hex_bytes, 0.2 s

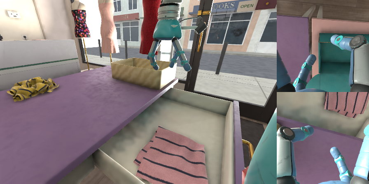R 84 86 389, 0 100 -1, -90 0 -45, 45, tips 0 -29 123, 95 0 110, 0 29 123, -96 0 109. L -328 -65 -143, -1 100 0, 25 1 -97, 40, tips 0 27 123, 95 0 109, 0 -27 123, -96 0 108. Base. Head -45 25. Camera 1046, 0 42 91, 100 0 0

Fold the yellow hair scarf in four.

7EE7F5801800800800A59800800800800800800800800800800800800800800800800800800AF28008008008008008008008008008008008008087FD810800800
